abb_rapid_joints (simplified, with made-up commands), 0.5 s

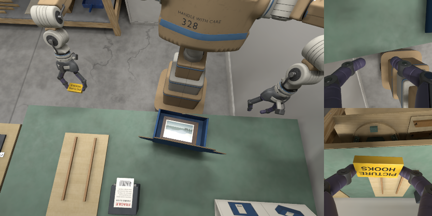R joints 98 86 -94 95 -63 -3 7, 428 -555 126, 50 2 -87, -4 100 0, 64, tips 0 -41 146, 0 40 146. L joints 127 46 -115 121 -73 10 -107, 388 293 177, 21 -3 -98, -1 -100 3, 39, tips 0 28 146, 0 -28 146. Torso joints 527. Base. Camera 656 -77 824, -29 -5 -96, -20 98 1
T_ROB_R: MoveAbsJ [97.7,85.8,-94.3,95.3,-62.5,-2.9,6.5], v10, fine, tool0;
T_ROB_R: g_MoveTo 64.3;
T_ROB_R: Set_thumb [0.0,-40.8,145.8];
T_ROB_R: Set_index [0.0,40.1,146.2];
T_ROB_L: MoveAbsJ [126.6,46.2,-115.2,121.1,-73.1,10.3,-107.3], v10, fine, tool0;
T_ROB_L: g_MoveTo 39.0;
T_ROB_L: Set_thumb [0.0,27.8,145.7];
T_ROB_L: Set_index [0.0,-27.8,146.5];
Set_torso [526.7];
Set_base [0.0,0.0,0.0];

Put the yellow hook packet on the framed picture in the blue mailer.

T_ROB_R: MoveAbsJ [96.4,82.8,-93.2,102.7,-62.7,-5.6,12.3], v100, fine, tool0;
T_ROB_R: g_MoveTo 49.7;
T_ROB_R: Set_thumb [0.0,-26.8,143.7];
T_ROB_R: Set_index [0.0,18.5,142.9];
T_ROB_L: MoveAbsJ [126.6,46.3,-115.3,121.0,-73.1,10.3,-107.4], v10, fine, tool0;
T_ROB_L: g_MoveTo 39.3;
T_ROB_L: Set_thumb [0.0,27.9,145.7];
T_ROB_L: Set_index [0.0,-27.5,146.4];
